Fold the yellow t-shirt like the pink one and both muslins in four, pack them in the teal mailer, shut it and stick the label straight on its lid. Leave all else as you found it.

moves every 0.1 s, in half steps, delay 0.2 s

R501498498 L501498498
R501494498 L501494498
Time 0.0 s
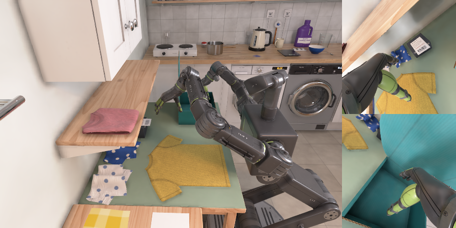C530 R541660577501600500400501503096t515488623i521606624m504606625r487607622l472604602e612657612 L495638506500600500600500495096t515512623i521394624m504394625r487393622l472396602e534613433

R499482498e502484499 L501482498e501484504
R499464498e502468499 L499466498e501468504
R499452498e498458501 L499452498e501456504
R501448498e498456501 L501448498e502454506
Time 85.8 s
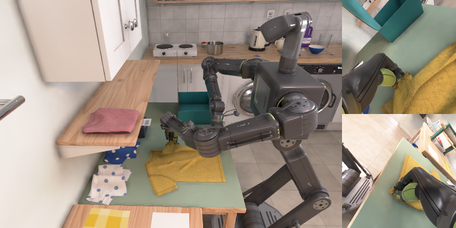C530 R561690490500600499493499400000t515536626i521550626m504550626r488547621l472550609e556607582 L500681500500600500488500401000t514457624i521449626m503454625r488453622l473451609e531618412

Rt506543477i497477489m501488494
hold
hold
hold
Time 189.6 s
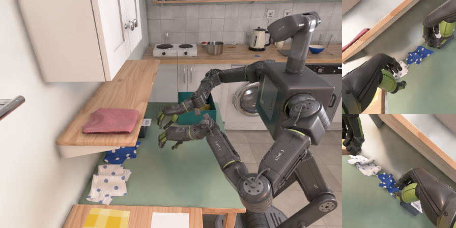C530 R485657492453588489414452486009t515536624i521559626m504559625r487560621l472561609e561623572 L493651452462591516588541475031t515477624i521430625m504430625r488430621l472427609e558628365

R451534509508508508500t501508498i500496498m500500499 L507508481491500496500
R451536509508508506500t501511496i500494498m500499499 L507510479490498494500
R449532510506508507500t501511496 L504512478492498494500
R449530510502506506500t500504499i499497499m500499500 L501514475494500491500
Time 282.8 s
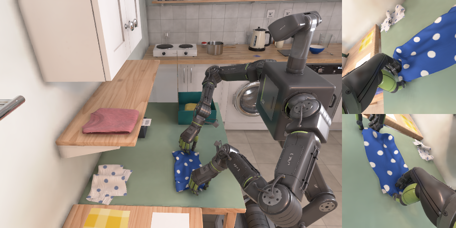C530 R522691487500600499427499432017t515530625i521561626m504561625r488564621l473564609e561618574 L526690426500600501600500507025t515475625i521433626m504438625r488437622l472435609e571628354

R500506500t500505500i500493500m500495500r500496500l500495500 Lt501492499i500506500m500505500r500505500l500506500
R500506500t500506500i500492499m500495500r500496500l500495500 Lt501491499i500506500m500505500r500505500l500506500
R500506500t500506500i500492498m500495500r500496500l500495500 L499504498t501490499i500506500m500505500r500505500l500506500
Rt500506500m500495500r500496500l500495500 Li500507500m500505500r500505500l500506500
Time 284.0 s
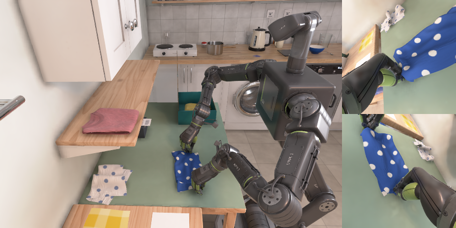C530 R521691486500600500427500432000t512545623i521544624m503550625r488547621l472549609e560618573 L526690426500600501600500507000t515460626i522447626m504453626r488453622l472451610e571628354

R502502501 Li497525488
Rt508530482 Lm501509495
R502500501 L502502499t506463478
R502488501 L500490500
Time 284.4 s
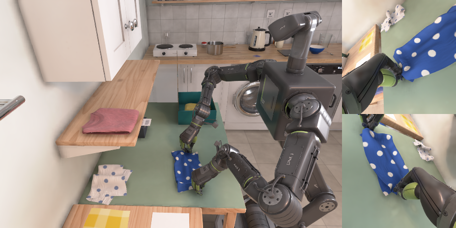C530 R521691486500600500427500432000t512550621i521544624m501552626r488547621l472549609e560618573 L526690426499600500600501507000t515458624i521447626m505455624r488453622l472451610e571628354

R501474502 L496476499498502499500
R501464502500502500500m504487493 L491464498498504501500
R502462501 L492462500500504500500
R504464501500502500500 L490466501500504500500
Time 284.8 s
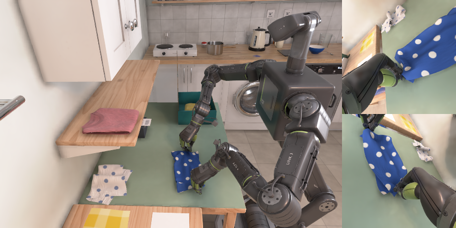C530 R521688486500600500427500432000t512550621i521544624m501552626r488547621l472549609e560617573 L525687425500600499600500506000t515458624i522448626m505455624r488453622l472451610e570627354

R506470500500504500500 L486468502500504500500
R506470500500504500500 L484466502500504500500
R502470501500504500500 L486468504500504500500
R504470501500504500500 L486468502500504500500
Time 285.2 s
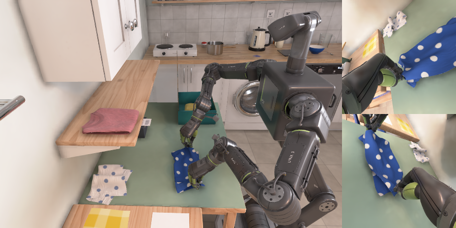C530 R522681486500600500425500434000t512551621i521544624m501552626r488547621l472549609e560614574 L522680426500600500600500503000t515458624i522448626m505455624r488453622l472451610e569623353

R506474500500504500500 L488472501500504500500
R504482501 L494482502
hold
hold
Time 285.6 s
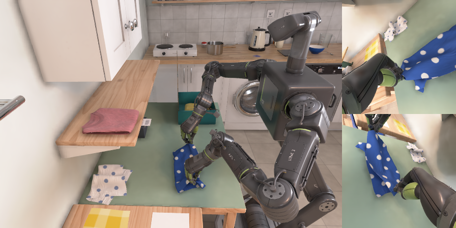C530 R522675486500600500423500436000t512551621i521544624m501552626r488547621l472549609e560611575 L519674426500600500600500500000t515458624i522448626m505455624r488453622l472451610e568620353

L500498500
hold
R502498499
hold
hold
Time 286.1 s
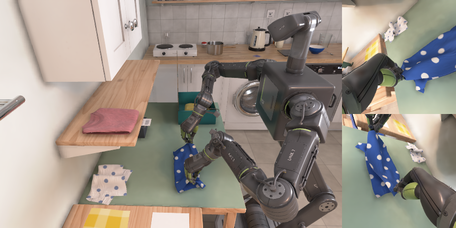C530 R522675486500600500423500436000t512551621i521545624m501552626r488547621l472549609e560611575 L519674426500600500600500500000t515458624i522448626m505455624r488453622l472451610e568620353

R498470501500502500500e493478498 L498472501500502500500
R496444499500504500500 L494446502
R496432499500504500500 L490436503500502500500e487470497
R498432499 L490436503500504500500e487466497
R498434501500504500500 L490436501
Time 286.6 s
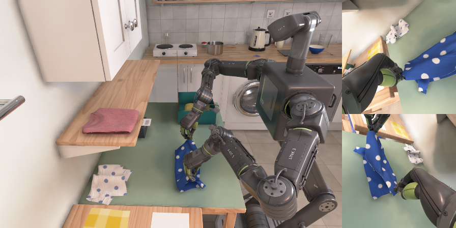C530 R521668486500600500422500437000t512551621i521545624m501552626r488547621l472549609e559607576 L518666426500600500600500499000t515458624i522448626m505455624r488453622l472451610e567618352

R500434500 L494438502500504500500
R506434498498502501500 L502436501
R514434498498502501500 L513436501
R520436499500504500500 L517436502
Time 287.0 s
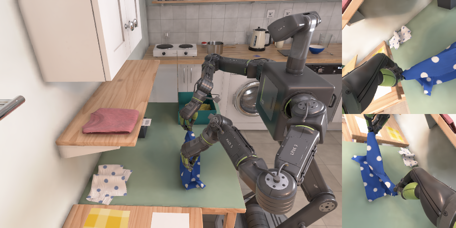C530 R520654486500600500421500439000t512551621i521545624m501552626r488547621l472549609e559600576 L516653426500600500600500496000t515458624i522448626m505455624r488453622l472451610e564611352

R521436501e500460500 L516436500e494486500
R520436499500502500500e502458499 L516436500e494468500
R518436499499504498500 L519438501
R520436499t508527483 L519436501
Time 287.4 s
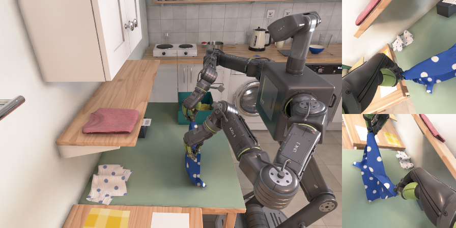C530 R524640486500600500419500441000t512552621i521544623m501552626r488547621l472549609e559592577 L519640426500600500600500496000t515458624i522448626m505456624r488453622l472451610e563607352

R525438500500504500500 L521438501
R527438499500504500500 L523436500
R525442500500504500500t503492503i500505501m502499499r500504500l501504500 L523442500
R516464500 L515464500
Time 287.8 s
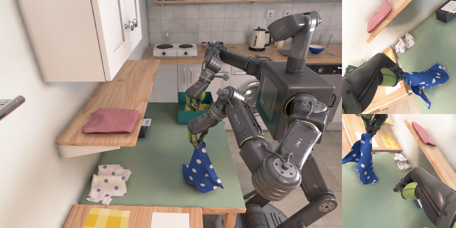C530 R528627486500600500418500443000t512552621i521544623m502551626r488547621l472549609e560585576 L523626426500600499600500496000t515458624i522448626m505456624r488453622l472451610e562599352

Rt505510496i499496498m503494497l500503500 L506486500
Rt507524486i498487493m502489494
Rt505517490i500491496m501491495
Rt502507496i501497499m501494497
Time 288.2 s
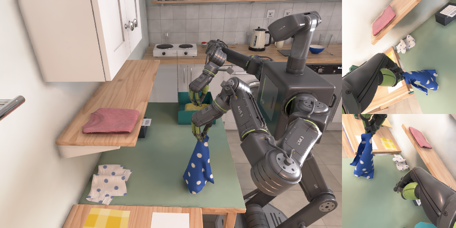C530 R531621486500600500417500444000t512551621i521546623m503553626r488551621l473553609e560581576 L525620426500600499600500496000t515458624i522448626m505456624r488453622l472451610e561596353

Rt500498500i499503502m501496499
Rt499492502i499505502m501499500
Rt499493502
Rt499494502
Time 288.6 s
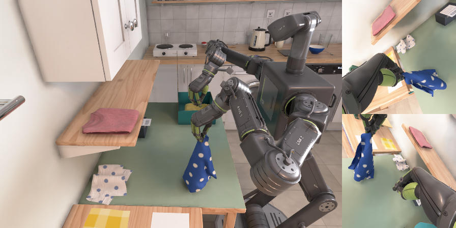C530 R531621486500600500417500444000t514553620i523547625m503551626r488551621l472553609e560581576 L525620426500600499600500496000t515458624i522448626m505456624r488453622l472451610e561596353

Rt498494501i501503501
hold
Rt497494501i502503501
R502502501500502500500t497493502i503504502m499500500r500501500 L503498503
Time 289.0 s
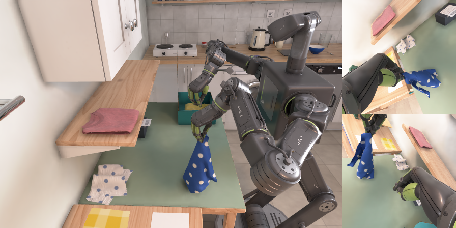C530 R531621486500600500417500444000t514552619i523547624m503551626r488551621l472553609e560581576 L525620426500600499600500496000t515458624i522448626m505456624r488453622l472451610e561596353

R505518509500506500500t496486503i503511503m499507501r499507501l499507501 L501496512501498502500
R509536516500510500500t496474503i504520504m499515501r499515501l499514501 L499492521
R510544520500512500500t496468503i502526504m500519502r500518500l500517500 L499492525
R509544518500512500500t499478501i499515501m501516500r501512499l501515499e508516512 L499492525
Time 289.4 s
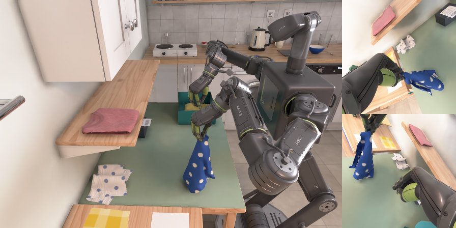C530 R531624487500600500415500447000t513545620i526553626m503554626r487555622l472557610e560581576 L525620428500600500600500496000t515458624i522448626m505456624r488453622l472451610e560596354

R509544518500512500500t501490500i498510499m501511499r501510500l501510499 L499492525e480486520
R509542516501512502500t502497501i498505499r500506500l501506499 L499492527502500499500e483476521
R510544514501514502500t502500501i498502499 L499496534e480476524
R511546509500518500500t502500501i497500499l500501500 L499500542e472484535
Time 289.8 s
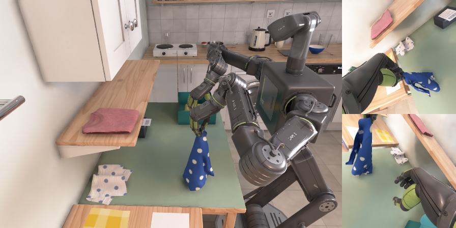C530 R533634491500600500411500455040t511519622i526574628m503573626r488572622l472575609e562586579 L524619433500600500600500496000t515458624i522448626m505456624r488453622l472451610e555594358

R510546508500520500500 L500502546501500502500e471480539
R512548507500518500500t502501501m501499500 L500504546e475476536
R510544508500518500500i499500499 L500500548e472482543
R512546505500518500500 L501504541e476492540
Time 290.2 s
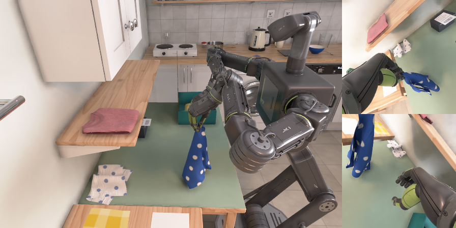C530 R534644493500600500406500467042t513518623i522575627m503575625r487575622l472577609e561591579 L524619442500600500600500497000t515458624i522448626m505456624r488453622l472451610e550589365

R511544495500518500500 L499512521
R510542485500518500500t501500501i499500500 L501518498
R508540477500518500500 L502524477
R510540475502516499500 L501530466
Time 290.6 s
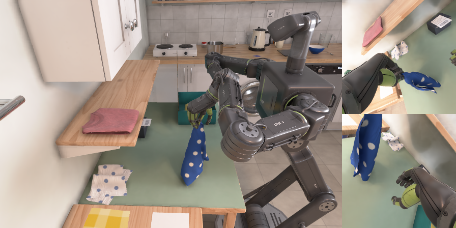C530 R536654493500600499402500480040t514519624i522574626m504574625r487575622l472577609e559598576 L523621449500600500600500497000t515458624i522448626m505456624r488453622l472451610e545587372

R509540473502516499500 L501530465
R507538473500516500500 L503530466
R506526476500512500500 L501528466
R506516476 L501528465
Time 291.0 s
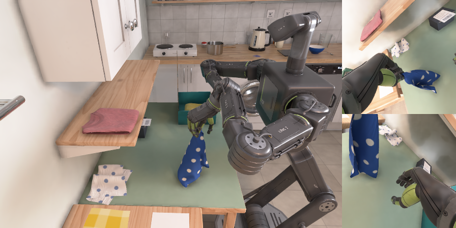C530 R538663488500600500400500493040t515519625i521574626m504574625r487575622l472577609e552606567 L523628442499600501600501497000t515458624i522448626m505456624r488453622l472451610e549591366

R505512474501502502500 L500528463
R503510474501504502500e484510465 L502528462
R503508474500504500500e485506467 L502528462
R503510474 L500528463
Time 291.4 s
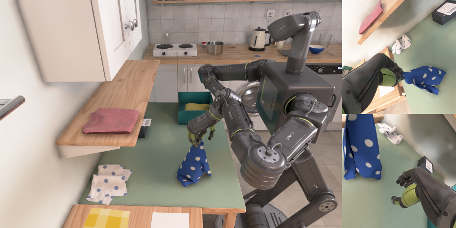C530 R539667482500600500400500497040t515519625i521574626m504574625r487575622l472577609e548611559 L522635434500600501600500497000t515458624i522448626m505456624r488453622l472451610e555596358

R503510474500502500500 L502530462
R503510474500504500500 L503528464
R503510474500504500500 L501528465
R504510476498504501500 L500528463
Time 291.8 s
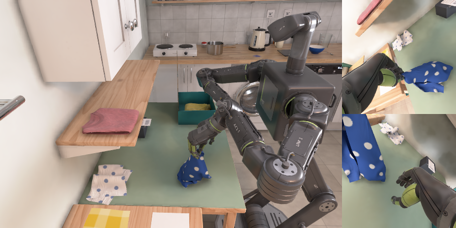C530 R539670476500600500400500500040t515519625i521574626m504574625r487575622l472577609e545613551 L522641426499600501600501497000t515458624i522448626m505456624r488453622l472451610e564599351

R504508476 L500528463
R504508476500504500500 L501528465
R504510476 L501528465
R504510478500502500500 L501526466
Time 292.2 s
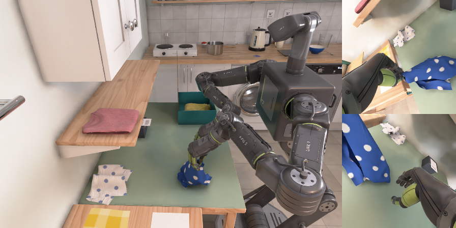C530 R539672470500600500400500502040t515519625i521574626m504574625r487575622l472577609e544617545 L522648417499600501600501497000t515458624i522448626m505456624r488453622l472451610e573601344

R503504487500502500500 L503514481
hold
hold
hold
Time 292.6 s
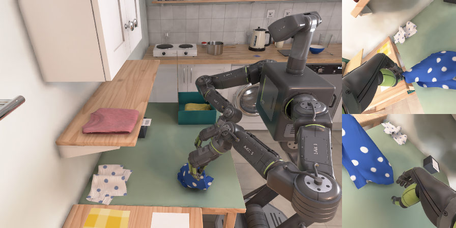C530 R540674466500600500400500504040t515519625i521574626m504574625r487575622l472577609e543619539 L522653411499600501600501497000t515458624i522448626m505456624r488453622l472451610e580602341

hold
L502498501
L503498503
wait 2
R502500499500498500500m500501500
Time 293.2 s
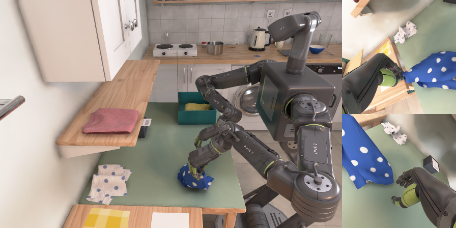C530 R540674466500600500400500504040t515519625i521574626m504574625r487575622l472577609e543619539 L522653412499600501600501497000t515458624i522448626m505456624r488453622l472451610e580602341

R503502489500488500500t500499500i500501500m500502500r500501500l500501500e497490495
R503504474500476500500e494486491
R502504468498472501500r500501500l500501500e495488491
R504506468498470501500
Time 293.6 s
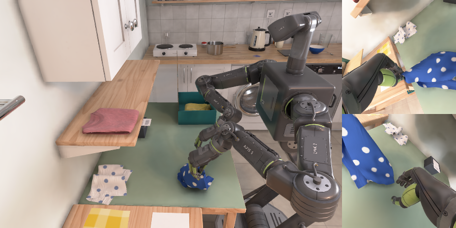C530 R540674465500600500400500501041t515519625i521575626m504575625r487575622l472577609e543619539 L522653412499600501600501497000t515458624i522448626m505456624r488453622l472451610e580602341

R504504468500470500500
R504504468500470500500
R504504468499472502500
R504506468499472502500
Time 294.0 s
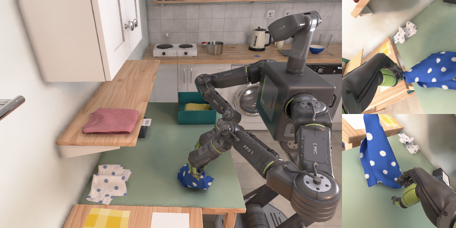C530 R540676458500600500402500479042t515519625i521575626m504576625r487576622l472578609e542616537 L522653412499600501600501497000t515458624i522448626m505456624r488453622l472451610e580602341

R504506468500470500500
R502506470500470500500
R500508471498470501500e495488491
R498510471498472501500
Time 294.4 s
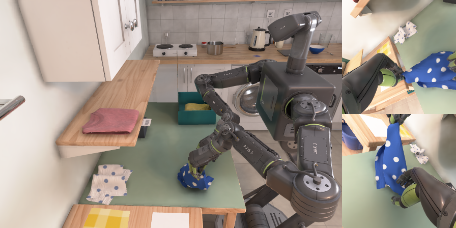C530 R540677450500600500409500458042t515519625i521575626m504576625r487576622l472578609e541616534 L522653412499600501600501497000t515458624i522448626m505456624r488453622l472451610e580602341

R498510469500472500500
R500510469500472500500
R500510471500470500500
R498510471498470501500
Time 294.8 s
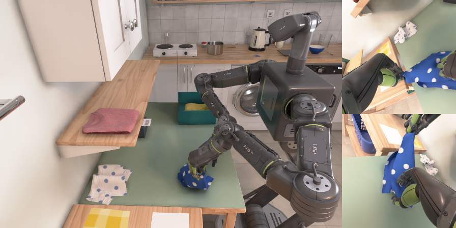C530 R540680444500600500421500439042t515519625i521575626m504576625r487576622l472578609e540614532 L522653412499600501600501497000t515458624i522448626m505456624r488453622l472451610e580602341

R497518474498472501500
R499526480500476500500
R501518489500486500500
hold
